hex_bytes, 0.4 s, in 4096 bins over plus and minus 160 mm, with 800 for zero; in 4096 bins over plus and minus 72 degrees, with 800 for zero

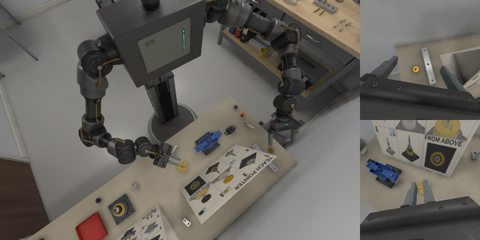R -53 859 136, 67 71 -21, -30 0 -95, 17. L 492 856 236, 13 71 -69, -98 0 -19, 110. Base. Camera 1837, -4 92 39, 100 4 0

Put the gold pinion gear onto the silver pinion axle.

800800800800800800D907647F98A48008008005D1800800800
